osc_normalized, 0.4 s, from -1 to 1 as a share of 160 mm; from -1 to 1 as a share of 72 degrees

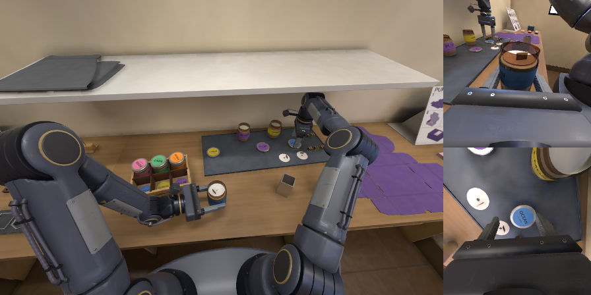R 597 -466 58, -1 1 -100, 93 -36 -1, 79. L 318 -36 103, 15 -98 -15, -99 -16 0, 65. Base. Head -8 46. Camera 53 -12 634, 68 -9 -73, -13 -99 0

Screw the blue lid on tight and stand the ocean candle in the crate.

[0.054, -0.078, -0.060, -0.002, 0.001, 0.012, -0.44, 0.000, 0.000, 0.000, 0.000, 0.000, 0.000, -0.01, 0.000, 0.000, 0.000, 0.000, 0.000]
